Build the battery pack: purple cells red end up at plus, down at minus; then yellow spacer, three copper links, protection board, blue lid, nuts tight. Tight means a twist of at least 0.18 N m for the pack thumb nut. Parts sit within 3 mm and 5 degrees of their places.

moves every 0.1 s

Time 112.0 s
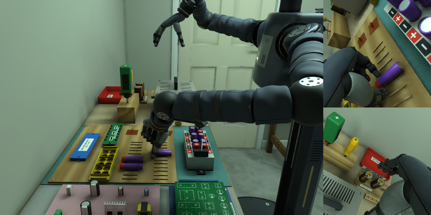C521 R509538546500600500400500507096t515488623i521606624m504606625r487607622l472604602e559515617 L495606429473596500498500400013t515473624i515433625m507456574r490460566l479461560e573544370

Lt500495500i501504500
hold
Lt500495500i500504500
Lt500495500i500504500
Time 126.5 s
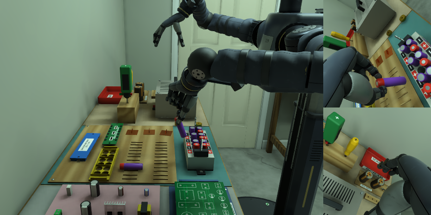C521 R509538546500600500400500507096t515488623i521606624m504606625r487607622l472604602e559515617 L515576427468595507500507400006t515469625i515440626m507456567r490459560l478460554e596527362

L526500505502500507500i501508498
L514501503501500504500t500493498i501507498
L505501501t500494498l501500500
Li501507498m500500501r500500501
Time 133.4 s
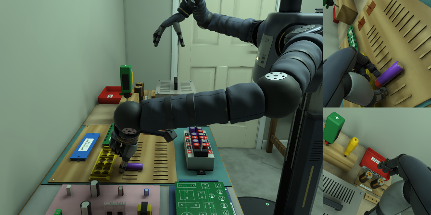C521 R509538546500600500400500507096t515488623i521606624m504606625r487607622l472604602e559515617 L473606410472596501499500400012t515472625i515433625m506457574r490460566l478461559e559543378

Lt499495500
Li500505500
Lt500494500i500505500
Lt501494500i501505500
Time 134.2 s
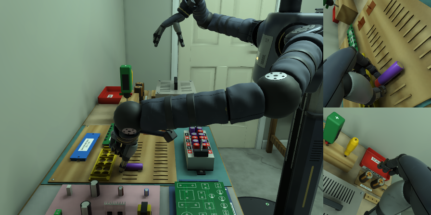C521 R509538546500600500400500507096t515488623i521606624m504606625r487607622l472604602e559515617 L473606410473596500499500400006t514468625i515438625m506457573r490460565l479461558e559543378

L500491500500500494500m500500498r500499498l500499499
L500488500500500489500
L500487501500499486500
L501488501500499485500
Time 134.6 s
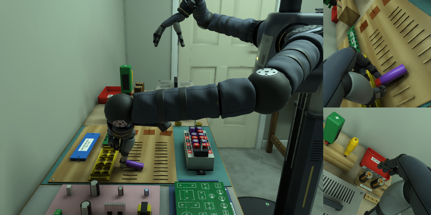C521 R509538546500600500400500507096t515488623i521606624m504606625r487607622l472604602e559515617 L474602410486599501500500400006t515468624i515438626m506457572r491459564l479460557e554542382

L502488500500499485500
L503488500500500485500
L505488500499500486500
L505489500499499487500
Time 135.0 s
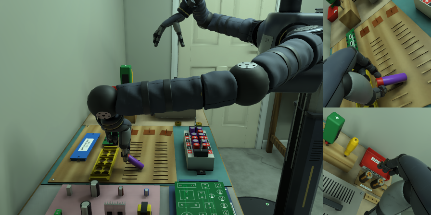C521 R509538546500600500400500507096t515488623i521606624m504606625r487607622l472604602e559515617 L476597410508600500500500400006t515468624i515438626m506457572r491459564l479460557e546540389

L503493500500499491500
hold
hold
hold
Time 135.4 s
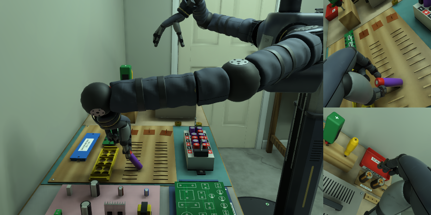C521 R509538546500600500400500507096t515488623i521606624m504606625r487607622l472604602e559515617 L477595410516599501501500400006t515468624i515438626m506457572r491459564l479460557e543539392

L502492500500501501500t500495499i501505499m500500499r499500499l500500499e502493495
L504483502500500502500m500500498r499500498
L513477508501500505500m500500497l500500498
L523475514501500507500r500500498
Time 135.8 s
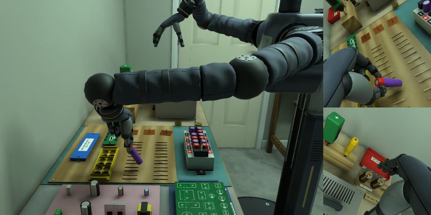C521 R508538546500600500400500507096t515488623i521606624m504606625r487607622l472604602e559515617 L479589412512599501501501400005t515468625i516438626m506456570r490459562l478460556e548536386

L532476518502500508500
L539479523502500509500
L543484527503500509500
L545487529503500509500t500495498i500506498m500500499r500499499
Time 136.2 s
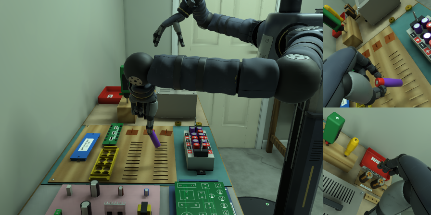C521 R509538545500600500400500506096t515488623i521606624m504606625r487607622l472604602e559515617 L492581419501600502500502400005t515468625i516438626m506456569r490459561l478460555e566533372

L545490529503500509500t500494498l500499499
L546493528503500510500t500493498i501507498m500500498r500499498
L543494526503500509500l501499498
L539496524502500508500t501492498m500499498
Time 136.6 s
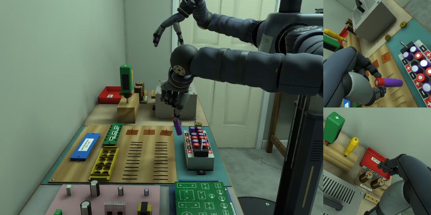C521 R509538546500600500400500507096t515488623i521606624m504606625r487607622l472604602e559515617 L511577432486599506500506400005t514468624i515439625m507456567r490458560l478459554e584530364

L530499519502500506500r500500499
L519500513502500504500t501495499i501505499
L510500507m500500501l500500501
Lr500500501
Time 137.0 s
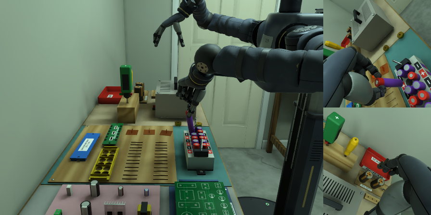C521 R509538546500600500400500507096t515488623i521606624m504606625r487607622l472604602e559515617 L523576439478597508499508400006t514468624i516438626m507455566r490458559l479459553e591528363

Ll500501501
L500500500
hold
L500500500501500499500
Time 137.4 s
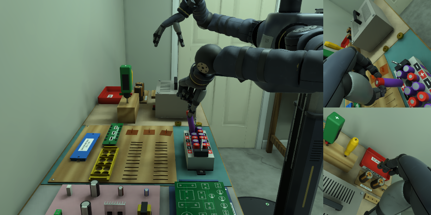C521 R509538546500600500400500507096t515488623i521606624m504606625r487607622l472604602e559515617 L523576439478597508499508400006t514468624i516438626m507456567r490458560l478460554e592528363

L499500500503500497500
L499502500503500496500
L500506500
L502509500
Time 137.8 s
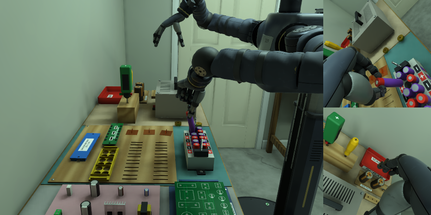C521 R509538546500600500400500507096t515488623i521606624m504606625r487607622l472604602e559515617 L523578439482598511500511401006t514468624i516438626m507456567r490458560l478460554e591529363

L503510500
L503511501
L503511501
L502510501
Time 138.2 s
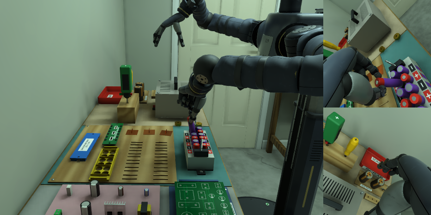C521 R509538546500600500400500507096t515488623i521606624m504606625r487607622l472604602e559515617 L524582440482598511500511401006t514468624i516438626m507456567r490458560l478460554e591529363

L500506500
L499503500
L498502499500500501500
L498502499499500502500
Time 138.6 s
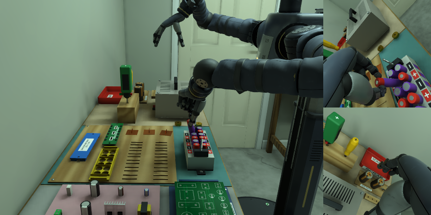C521 R509538546500600500400500507096t515488623i521606624m504606625r487607622l472604602e559515617 L523584440481598511500511401006t514468624i516438626m507456567r490458560l478460554e591530363

L500502500499500504500
L503501501499500506500
L506501502498500509500
L508503502497500511500
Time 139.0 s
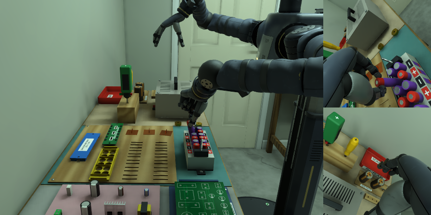C521 R509538546500600500400500507096t515488623i521606624m504606625r487607622l472604602e559515617 L524585440473596509499509400006t514468624i516438626m507456567r490458560l478460554e594529362

L509505502497500512500
L507504501498500510500
L504502501499500505500
hold
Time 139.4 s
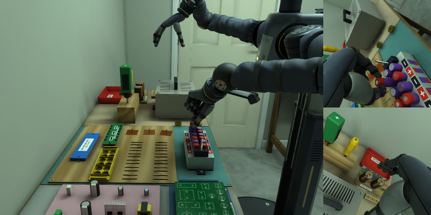C521 R509538546500600500400500507096t515488623i521606624m504606625r487607622l472604602e559515617 L526587440460592506498506400006t515468624i516438626m507456567r490458560l478460554e599527362

hold
hold
L501506500500500502500
L502511500499500503500t501496499i500504499m500500501
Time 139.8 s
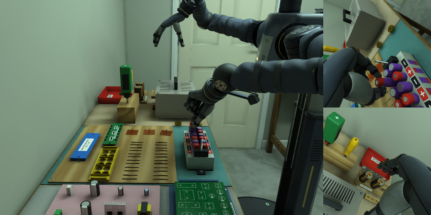C521 R509538546500600500400500507096t515488623i521606624m504606625r487607622l472604602e559515617 L526588440459591506498506400006t515468624i516438626m507456567r490458560l478460554e599527362

L502508500t500499500i500501500
Lt500501500i500499500m500500499
Lt500502500i500498500m500500499
Lt500504500i500497500
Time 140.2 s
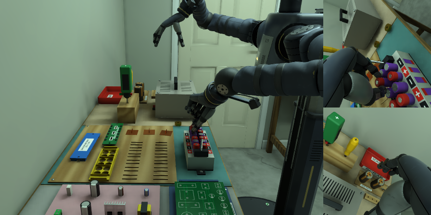C521 R509538546500600500400500507096t515488623i521606624m504606625r487607622l472604602e559515617 L527590440458591505498505400008t514469624i516437626m507456567r490458560l478460554e599527362

Lt500504500i500497500
Lt500504500
hold
Lt501502500
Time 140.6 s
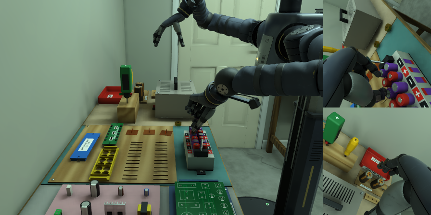C521 R509538546500600500400500507096t515488623i521606624m504606625r487607622l472604602e559515617 L527590440458591505498505400013t514472624i516434626m507456567r490458560l478460554e599527362

hold
L500499500
L499495500500499500500
L495490499500496499500m500500502r500500501l500500501
